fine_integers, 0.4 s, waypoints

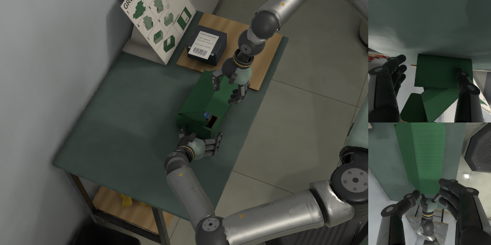R 534 5 1017, 23 19 -95, -97 -9 -25, 38, tips 0 -29 145, 23 27 147, 0 27 147, -23 27 147. L 573 99 843, 8 -81 -58, 99 11 -1, 105, tips 0 66 149, 23 -57 148, 0 -57 148, -23 -61 148. Base. Camera 140 826 2371, 29 -42 -86, -87 -49 -5
53352,477,101685,-21201,18929,-595,3847,0,-2881,14461,2303,2694,14687,0,2737,14660,-2303,2706,14691,57324,9895,84274,15422,17243,-8081,10489,0,6556,14856,2303,-5684,14797,0,-5703,14811,-2303,-6100,14781,0,0,0

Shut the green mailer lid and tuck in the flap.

53360,461,101678,-21198,18930,-591,3822,0,-2888,14452,2303,2690,14708,0,2743,14654,-2303,2713,14686,57770,10498,84679,15365,17405,-8352,10222,0,6498,14870,2303,-5305,14744,0,-5352,14764,-2303,-6101,14752,-3,4,3
